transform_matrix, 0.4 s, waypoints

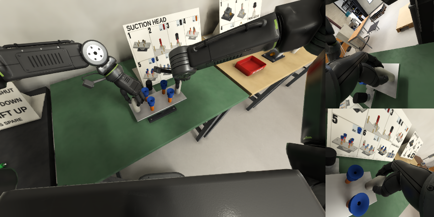R 500 -98 121, -1 0 -100, 94 -35 -1, 22, tips 12 23 104, 20 58 105, 5 58 105, -8 35 49, -18 34 44. L 414 90 123, 0 1 -100, 37 93 0, 22, tips 17 -24 104, 20 -58 106, 5 -58 106, -8 -34 49, -18 -34 44. Base. Camera 123 -4 510, 54 -4 -84, -7 -100 0
right matrix: 0.347 0.938 -0.008 0.500 0.938 -0.347 0.004 -0.098 0.001 -0.009 -1.000 0.121; gripper: 0.022; thumb: 0.012 0.023 0.104; index: 0.020 0.058 0.105; middle: 0.005 0.058 0.105; ring: -0.008 0.035 0.049; little: -0.018 0.034 0.044
left matrix: -0.929 0.371 -0.001 0.414 0.371 0.929 0.005 0.090 0.003 0.005 -1.000 0.123; gripper: 0.022; thumb: 0.017 -0.024 0.104; index: 0.020 -0.058 0.106; middle: 0.005 -0.058 0.106; ring: -0.008 -0.034 0.049; little: -0.018 -0.034 0.044
base: 0.000 0.000 0.000

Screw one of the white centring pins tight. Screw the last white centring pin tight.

right matrix: 0.431 0.902 -0.002 0.500 0.902 -0.431 -0.003 -0.098 -0.004 0.000 -1.000 0.122; gripper: 0.029; thumb: 0.013 0.021 0.104; index: 0.020 0.062 0.105; middle: 0.005 0.061 0.105
left matrix: -0.887 0.462 -0.003 0.416 0.462 0.887 0.000 0.090 0.003 -0.001 -1.000 0.123; gripper: 0.028; thumb: 0.017 -0.020 0.104; index: 0.020 -0.062 0.106; middle: 0.005 -0.062 0.106
